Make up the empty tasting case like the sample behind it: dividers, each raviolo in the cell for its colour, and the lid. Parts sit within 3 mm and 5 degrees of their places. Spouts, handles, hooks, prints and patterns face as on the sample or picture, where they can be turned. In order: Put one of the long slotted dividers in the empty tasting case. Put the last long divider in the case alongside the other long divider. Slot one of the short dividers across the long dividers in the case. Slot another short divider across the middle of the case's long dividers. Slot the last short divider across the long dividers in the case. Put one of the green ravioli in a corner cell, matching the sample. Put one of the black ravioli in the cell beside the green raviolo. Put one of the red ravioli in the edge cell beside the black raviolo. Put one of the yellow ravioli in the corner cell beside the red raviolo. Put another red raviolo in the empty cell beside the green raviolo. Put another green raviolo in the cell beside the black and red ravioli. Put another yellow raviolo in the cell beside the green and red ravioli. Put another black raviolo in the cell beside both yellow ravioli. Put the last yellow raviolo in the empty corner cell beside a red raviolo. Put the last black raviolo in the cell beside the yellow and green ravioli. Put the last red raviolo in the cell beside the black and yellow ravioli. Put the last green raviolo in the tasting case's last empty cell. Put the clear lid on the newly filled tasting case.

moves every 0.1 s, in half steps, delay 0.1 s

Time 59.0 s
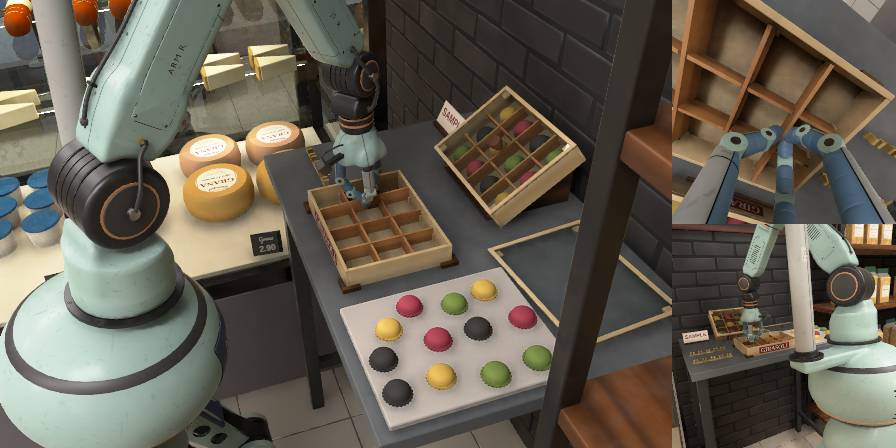C538 R499677496504600500473501596000t500491646i506504645m495504646e462542459

R503512501
R502512499500500504500
hold
hold
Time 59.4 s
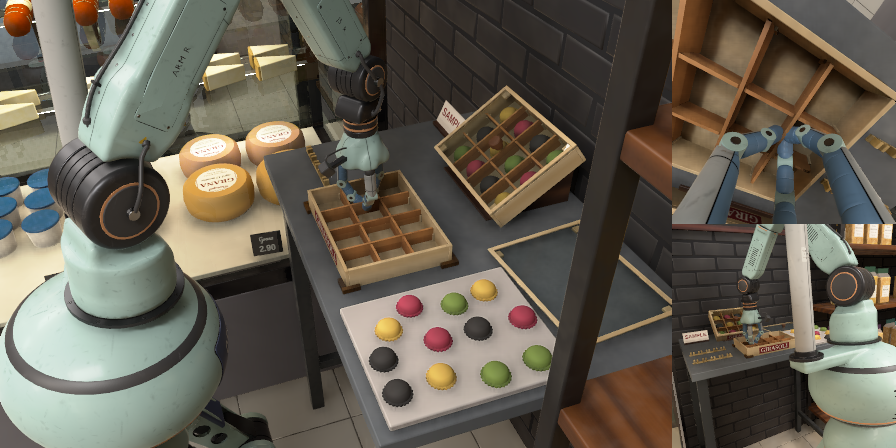C538 R499679496500600499473501596000t500491646i506504645m495504646e464544461

Rt500525483
hold
Rt500520489i478486483m522486482
R500502500t500507497i492495495m508495495
R500500500t500499500i501500500m499500500
R500498500t500497500i503502500m497501500
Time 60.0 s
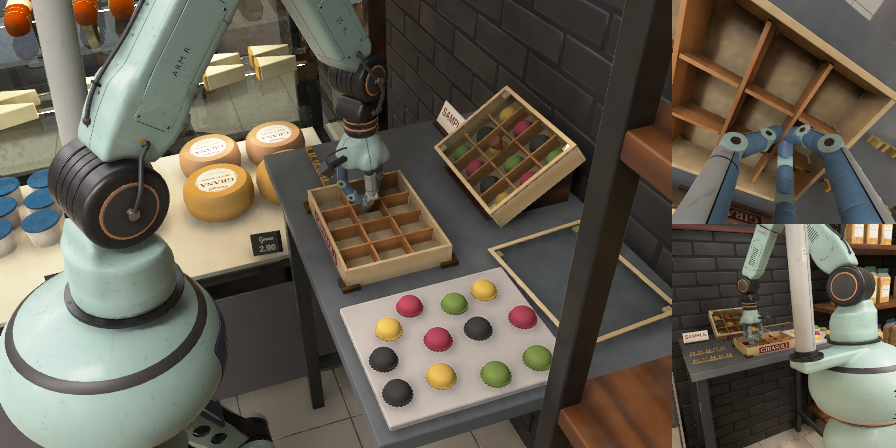C538 R499679496500600499473501596000t500490647i506504645m495505646e465544461

R500494500t500495500i504502500m496502500
R500476500t500490499i508504500m490505500
R499456498t500491499i508504501m490504500
R499454498t500495500i507503501
